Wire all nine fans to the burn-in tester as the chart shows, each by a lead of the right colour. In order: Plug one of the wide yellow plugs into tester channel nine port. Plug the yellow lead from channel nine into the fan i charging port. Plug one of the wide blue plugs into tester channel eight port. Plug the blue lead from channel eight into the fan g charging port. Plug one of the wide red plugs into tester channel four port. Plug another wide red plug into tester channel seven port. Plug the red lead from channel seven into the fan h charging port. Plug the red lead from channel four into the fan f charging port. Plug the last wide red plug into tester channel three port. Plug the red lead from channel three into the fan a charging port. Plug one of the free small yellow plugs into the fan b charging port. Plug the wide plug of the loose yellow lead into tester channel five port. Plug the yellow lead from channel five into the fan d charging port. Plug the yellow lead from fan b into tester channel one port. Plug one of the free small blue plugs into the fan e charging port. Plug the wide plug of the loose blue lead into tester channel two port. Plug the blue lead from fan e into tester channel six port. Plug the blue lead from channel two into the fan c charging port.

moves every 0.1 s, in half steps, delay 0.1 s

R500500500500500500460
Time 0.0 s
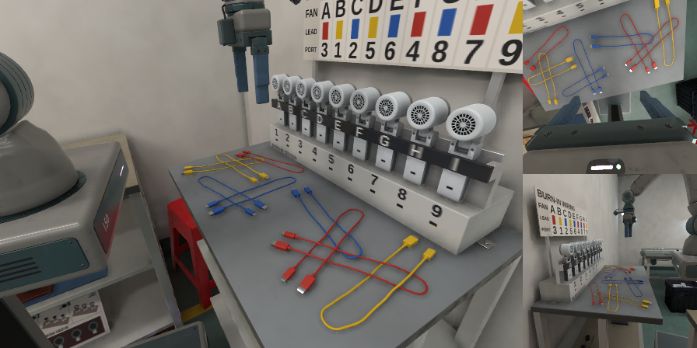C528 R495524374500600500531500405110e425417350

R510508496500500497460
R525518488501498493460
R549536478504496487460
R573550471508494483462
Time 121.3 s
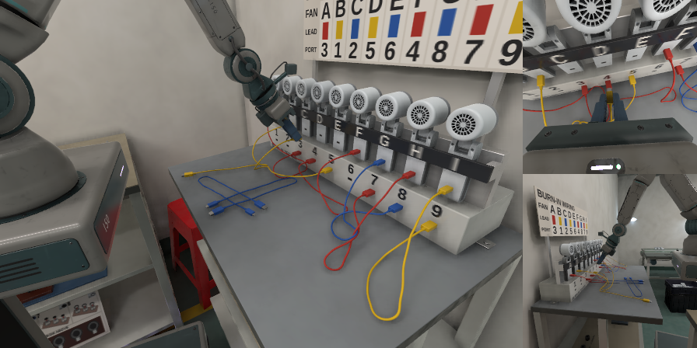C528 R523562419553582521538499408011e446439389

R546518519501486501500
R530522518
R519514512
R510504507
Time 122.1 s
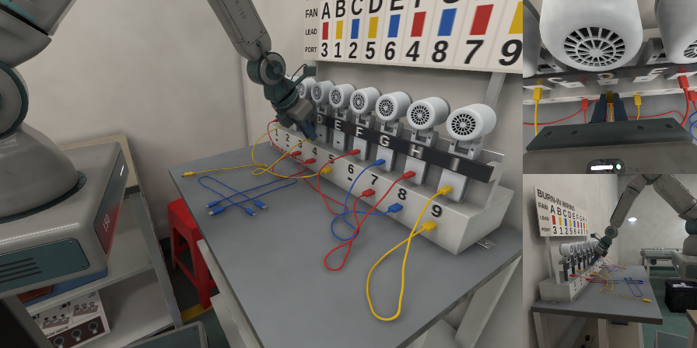C528 R532565424551582527547500411011e458444383

R506496503
R513496510
R517500511
R520506511
R523504508
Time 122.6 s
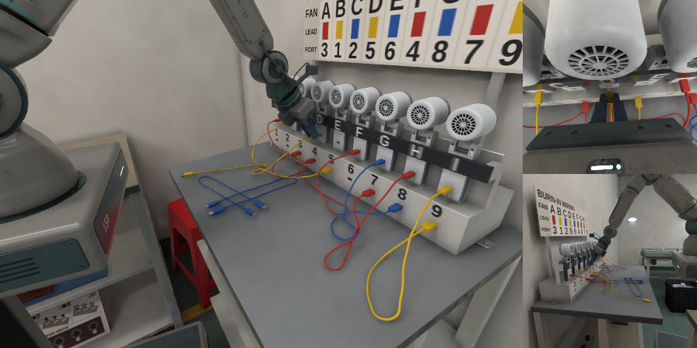C528 R534564425551582527547500412011e459445384

R524502510
R523502511
R517502508
hold
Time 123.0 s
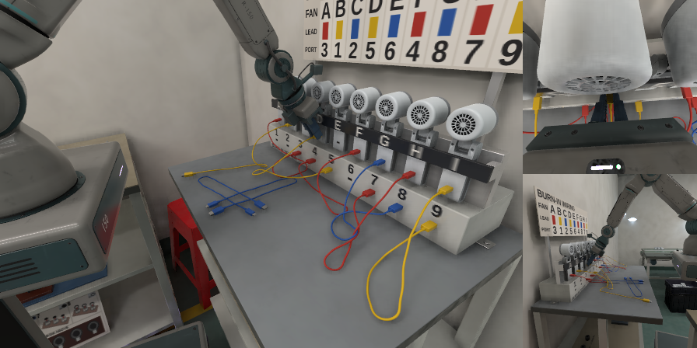C528 R536564426550583526547500412011e460446384

hold
R506500503
R497500497
R494500497
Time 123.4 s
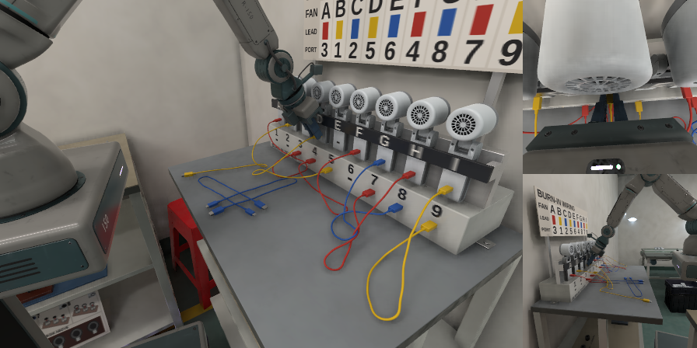C528 R536564426550582526547500412011e460446384

hold
hold
R497500497500500500511
hold
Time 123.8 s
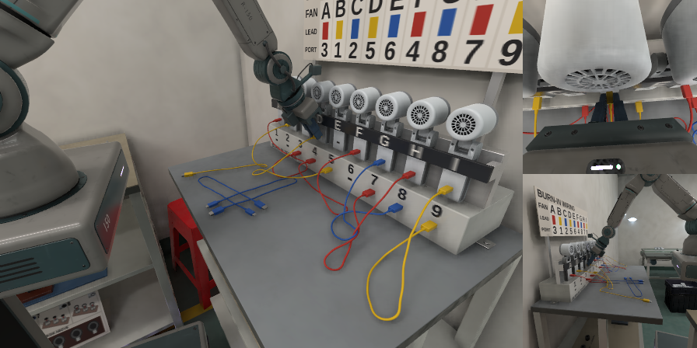C528 R536565426551582527547500411011e460446384

hold
hold
R496498499
R486488492
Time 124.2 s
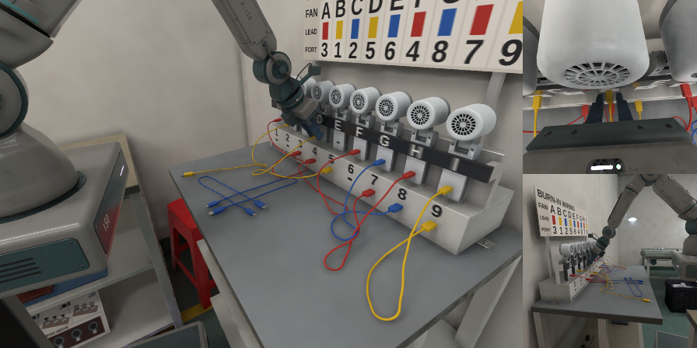C528 R536565426551582527547500411022e460446384

R470476485
R443468475500494500500
R422470471500486500500
R409486481499464501500
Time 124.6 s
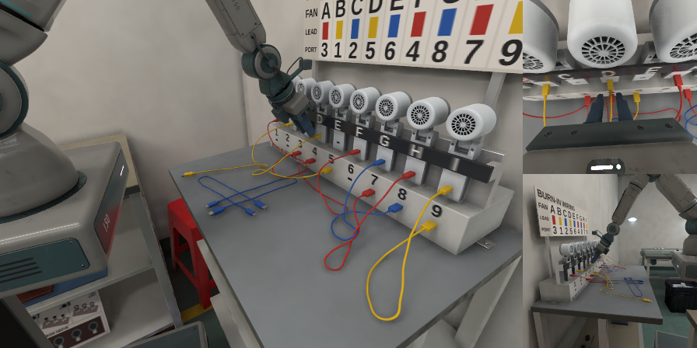C528 R528560422550582528549500413022e456441381

R408502500499440501504
R413512515500424503500
R417514522501418501500
R418516524501418501500
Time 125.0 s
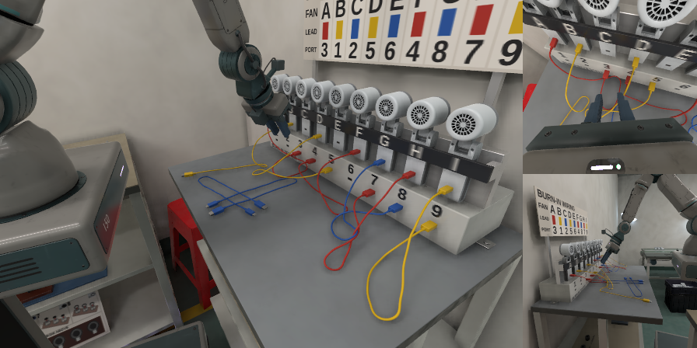C528 R510560422534582545579500439026e459435364

R417516522501418501500
R417514519501418501500
R418514518503418500500
R420514517503418500500
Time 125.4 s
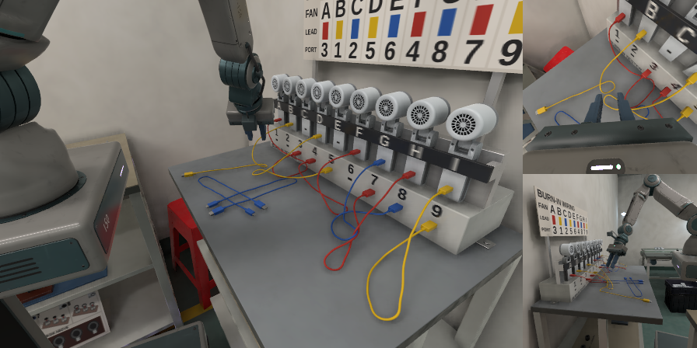C528 R492563426505583556600500491026e473445342

R421514515503418500500
R421512512500418500500
R420514511500420500500e553618479
R420516511500420500500
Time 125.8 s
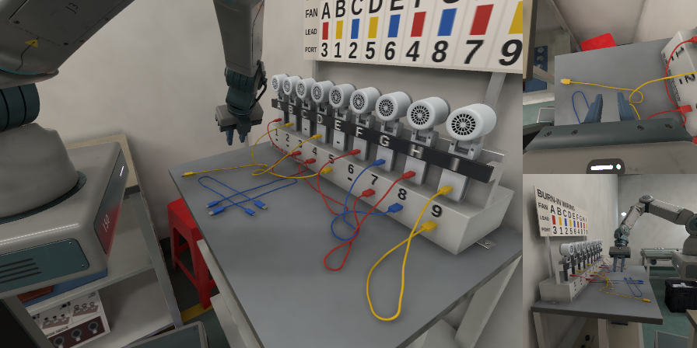C528 R476566429474582550589500546026e488467326

R419516508501420501500
R421516507499418501500
R421516507499418501500
R424516507500420500500
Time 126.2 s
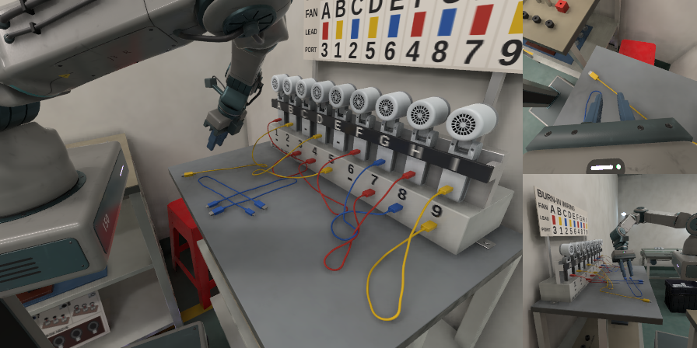C528 R460569430451582528550500587026e495485331

R425516505500422500500e510546590
R429520504500424500500e504542593
R436526505500430500500e497540598
R455536503500448500500
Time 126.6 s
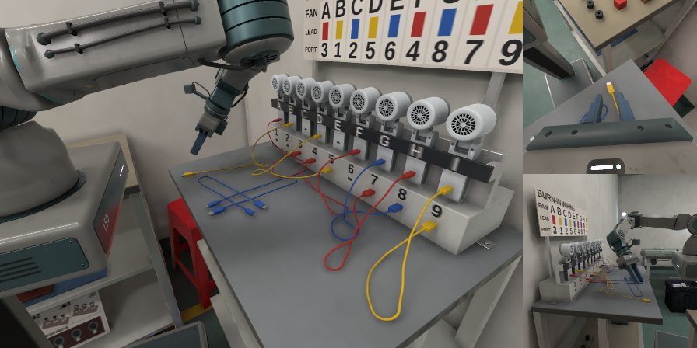C528 R445573431443582499498500600026e497495348

R472540500499466499500
R487534499499484499500
R497522500
R500510500
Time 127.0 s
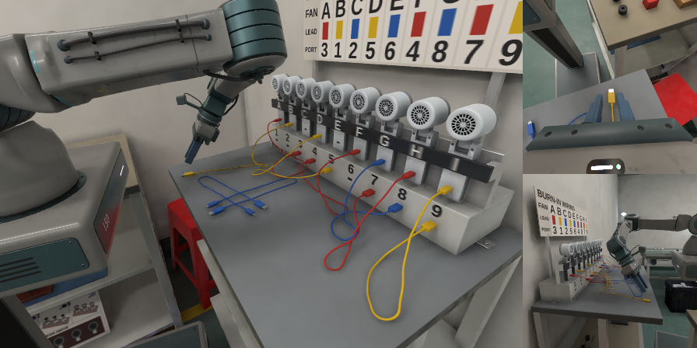C528 R440580432445582486477501597026e496500360

hold
hold
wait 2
R499514501501502501500
R497528500
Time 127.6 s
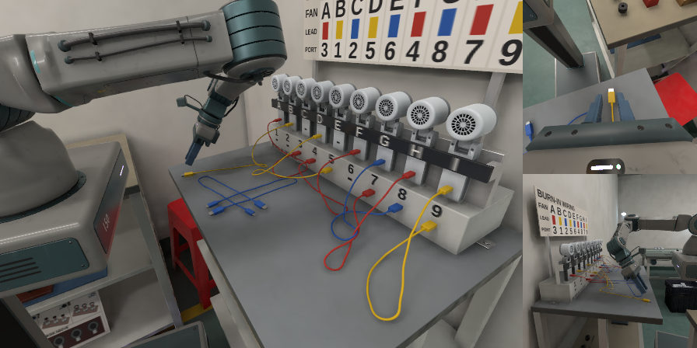C528 R440581432445582487477500597026e496501361

R496540499500502500500
R497540500500502500500
R499532501500502500500
R500522500
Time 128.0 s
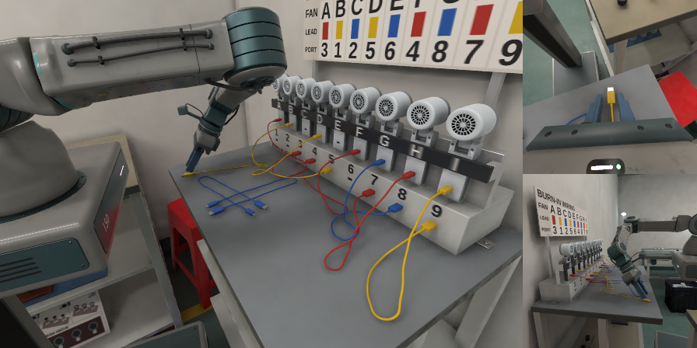C528 R439588432444582488478500598026e496505361

R500512500
R500508500
R500506500
R500506500
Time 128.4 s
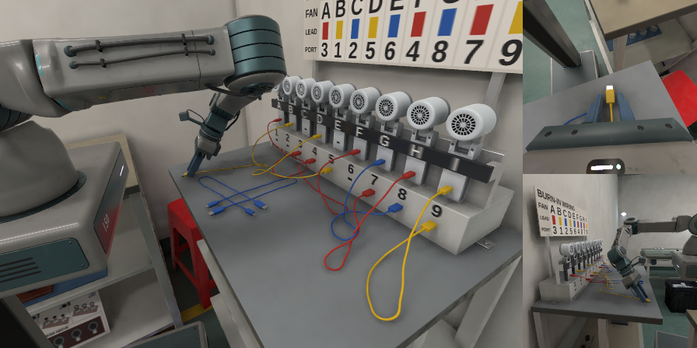C528 R439591432444582488479500598026e496507362

hold
R500504500500500500474
hold
hold
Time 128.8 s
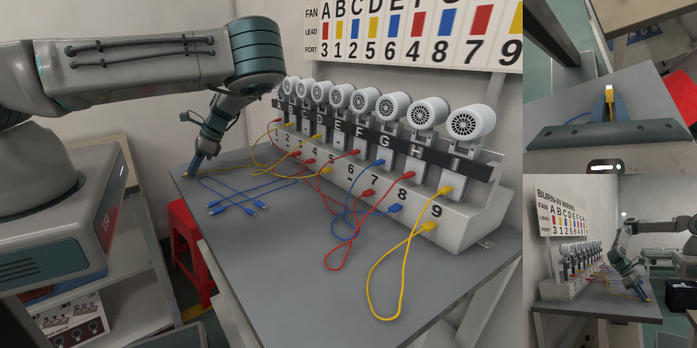C528 R439591432444582487479500598015e496507362

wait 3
R499482499e501494493
R500458500500502500500e501480490
R507430507500514500500e503460477
R514420517500530500500e502448466
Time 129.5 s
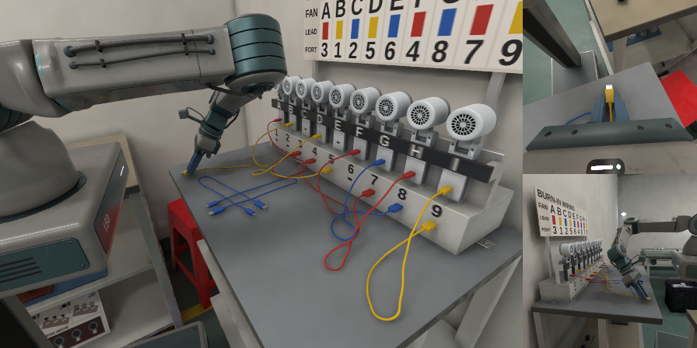C528 R439588432444582488479500598015e496505361

R526436531500552500500e504454453
R537464542500570500500e502464455
R547484549501582501500e501466453
R550492549501586501500e497458463
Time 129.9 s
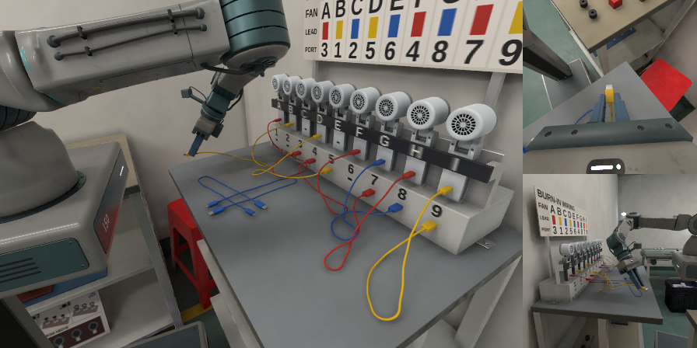C528 R444576437443582506512501599015e497496354

R553496549501588501500e491444477
R553496549500588500500e483424497
R554496547501588499500
R553498546501586499500
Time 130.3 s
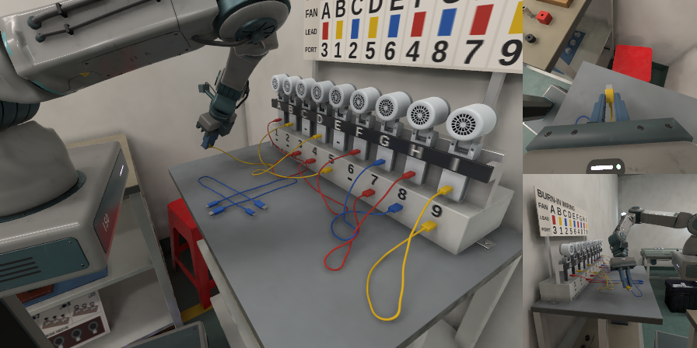C528 R455575447457582537566501575015e495485349

R551498542500582500500
R550498538499578501500
R551496536500576500500e365378647
R554494536499578499500e358410646
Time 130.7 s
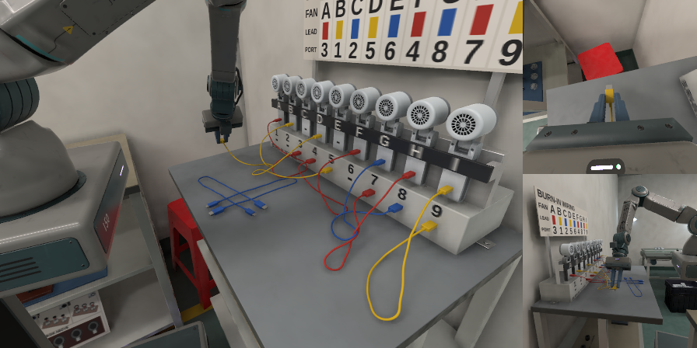C528 R465575456483582555596502527015e481460366

R558492537499582499500e359442633
R561494535499586499500e362468625
R561496535497588497500e360490621
R558498532497588497500e354508618
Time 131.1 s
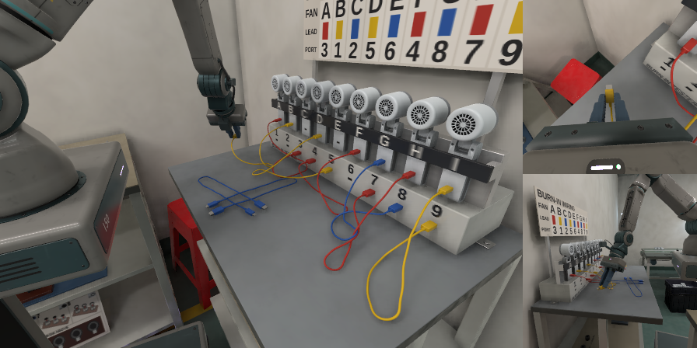C528 R477573463514582555596502472015e455447391

R558502529497586497500
R560510527499584499500
R557524528499570499500
R551546525499544499500
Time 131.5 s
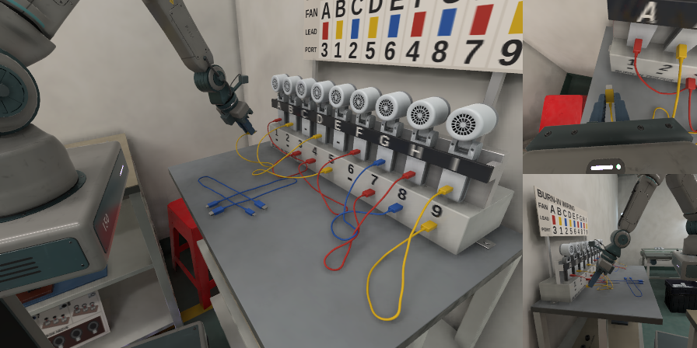C528 R489573469543582537564501423015e428452413

R547554504499520499500
R542542480
R531520468
R518508473
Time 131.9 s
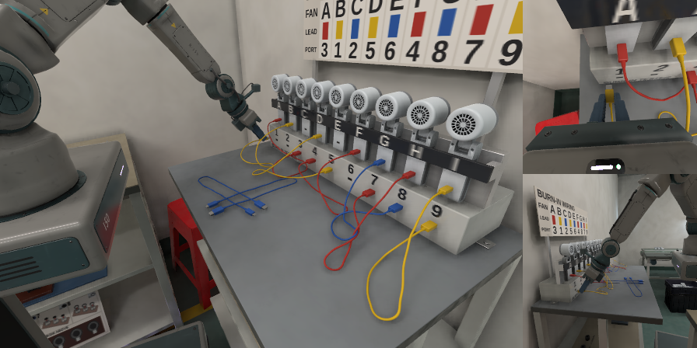C528 R499581471551582527547500412015e423465423

R510504484
hold
hold
hold
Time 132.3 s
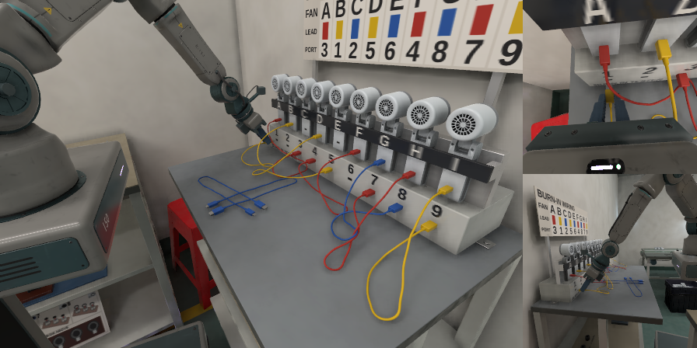C528 R502582468550582527547500412015e427464421

hold
hold
R506498503
R511498506
R516500507
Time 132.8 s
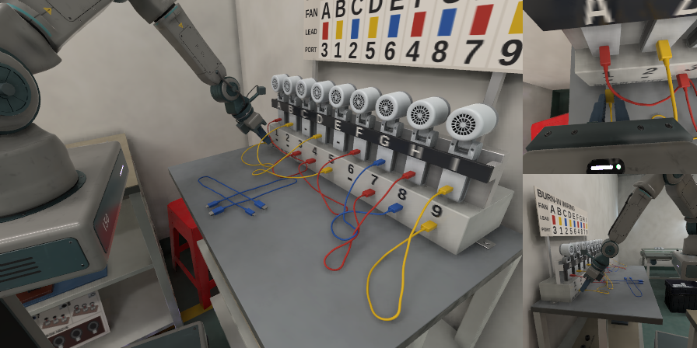C528 R502582468550582527547500412015e427464421

R520504508
R524502512
R527500512
R524500512
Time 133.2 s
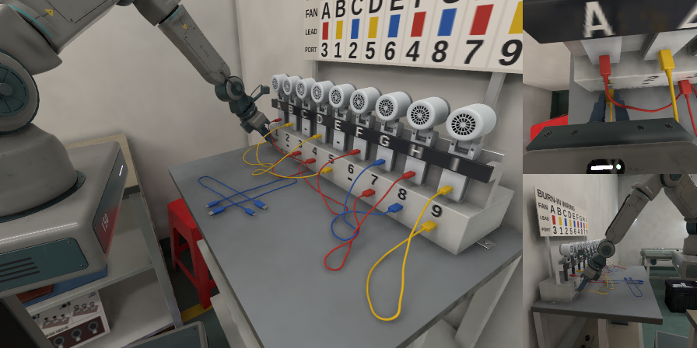C528 R505582469550582527547500412015e429466421

hold
R513500507
hold
hold
R504500501
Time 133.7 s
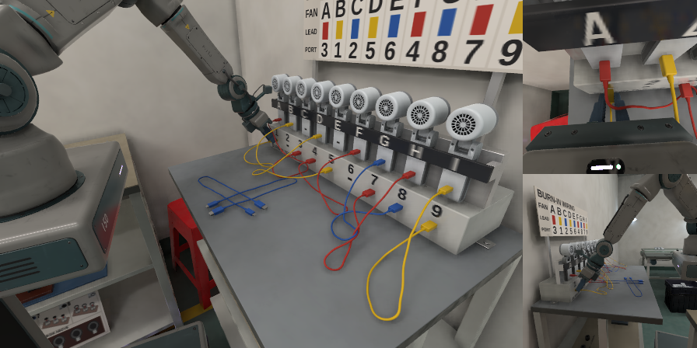C528 R506582470549583526547500412015e430467422

R497500497
R496500499
hold
R497500497
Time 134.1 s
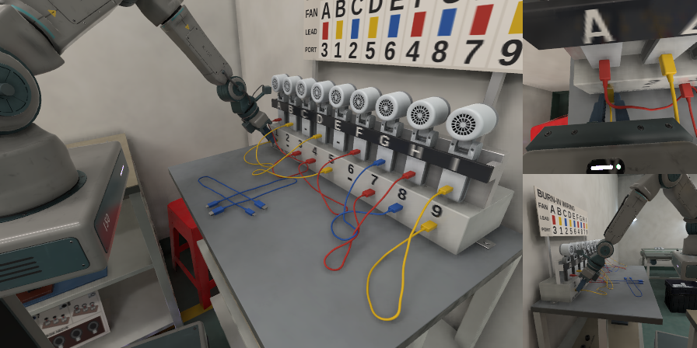C528 R506582470550582528547501412015e430466421

hold
hold
R497500497499500501511
hold
R499498499
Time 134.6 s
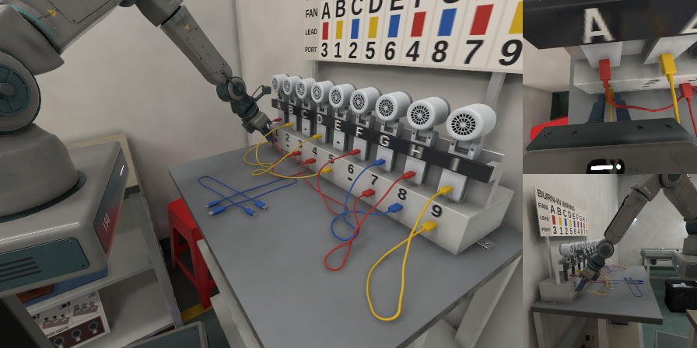C528 R506582470550582527547500412026e430466421

hold
R493492496
R480478489
R463454481
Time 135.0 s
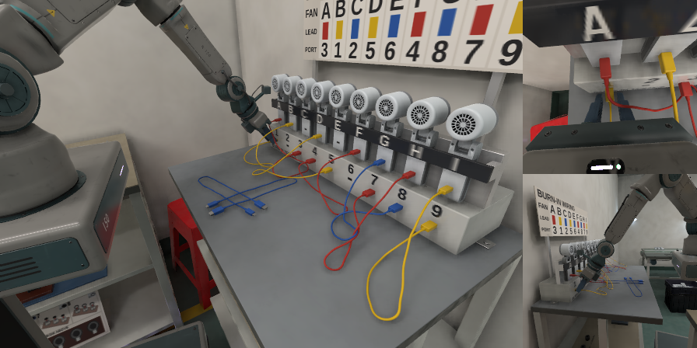C528 R505582469550582527547500412026e429465421

R449432472
R446416467500504500500
R457408467500512500500
R473422459500528500496
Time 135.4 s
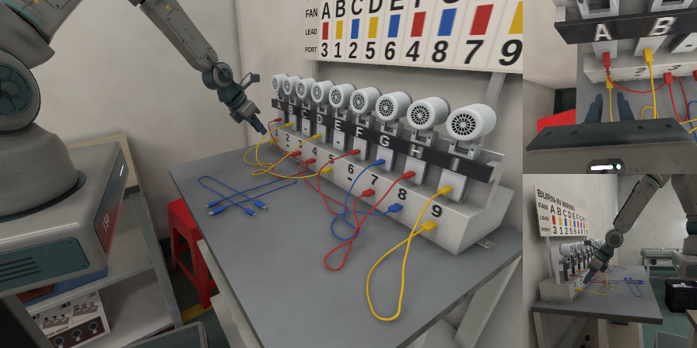C528 R496570464550582527547500412026e420454416

R482448446497550500500
R484478434497570500500
R483498428499580499500
R482510421499586499500
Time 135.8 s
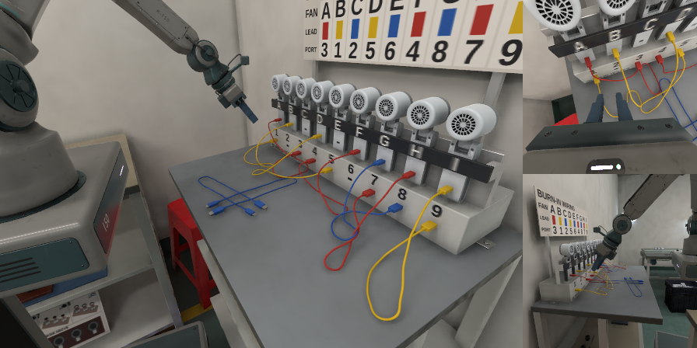C528 R492558454555583511519500402022e398453418

R479516418499586499500
R476518421497586497500
R475518420497586497500
R473518421499588499500
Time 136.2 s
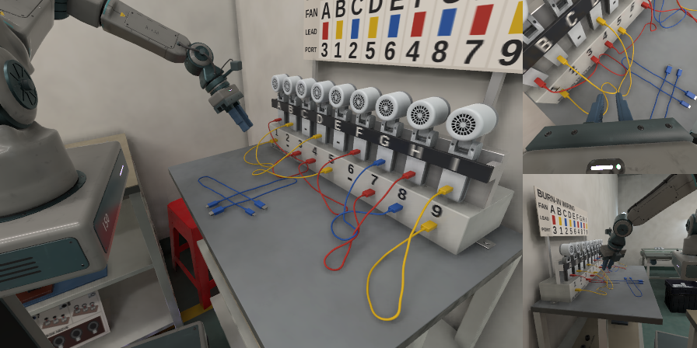C528 R487561439552582479462501408022e383472426

R472516423500586500500
R471518424499586499500
R468516424497586500500
R467518428499584501500e543536516
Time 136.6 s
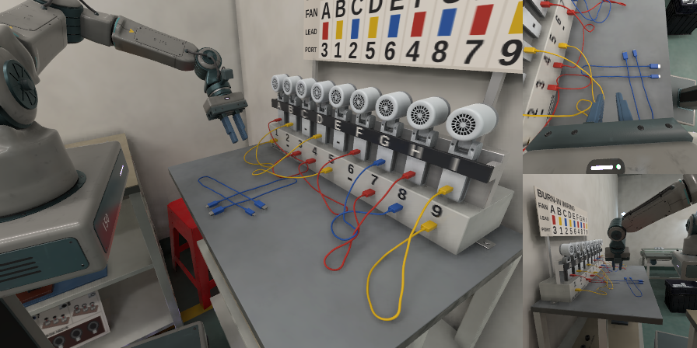C528 R482564423532582453416501445022e384483430

R468516430499584501500
R467516431500584500500
R467516434500584500500
R467518434500584500500
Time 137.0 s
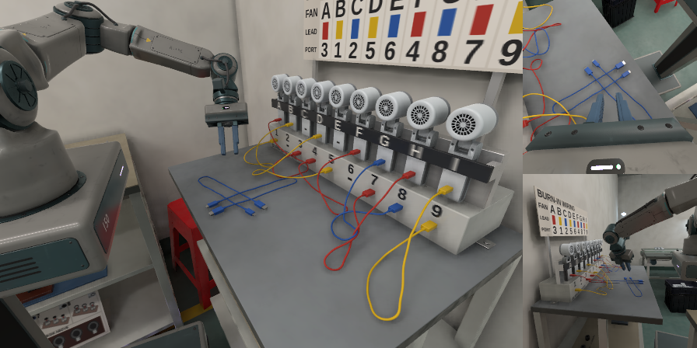C528 R475568409500582443400501501022e393489433

R467518437499586501500e568514505
R468518441499584501500e568514502
R471522444500580500500e568514499
R475532454500566500500
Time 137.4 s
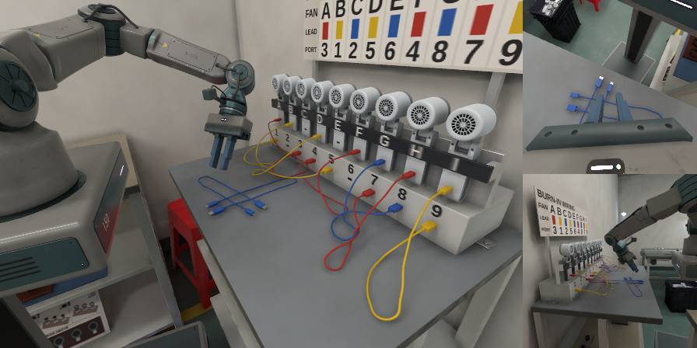C528 R469572396468582453418501557022e406491434

R483540466500548500500
R490540482500528500500
R496530493
R500516497
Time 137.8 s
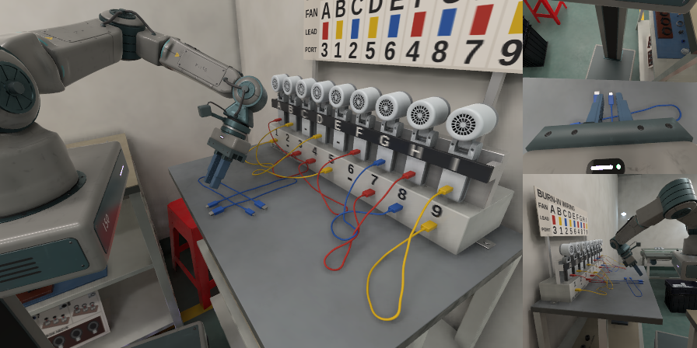C528 R465579389453582467443501582022e417495434

R500506500
hold
hold
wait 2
R501514501
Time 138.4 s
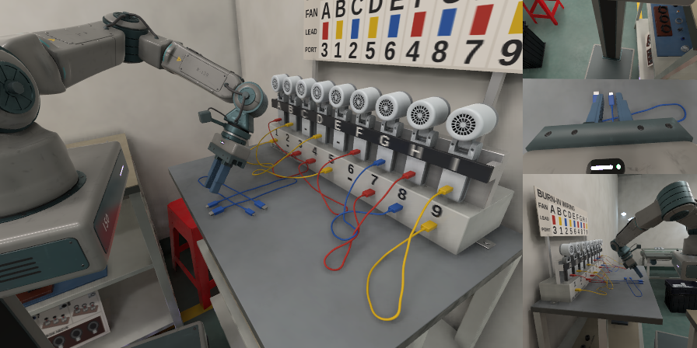C528 R465581388453582468444501583022e417496434

R501528501
R503540500499498501500
R503540500e506530503
R501532501e504524501
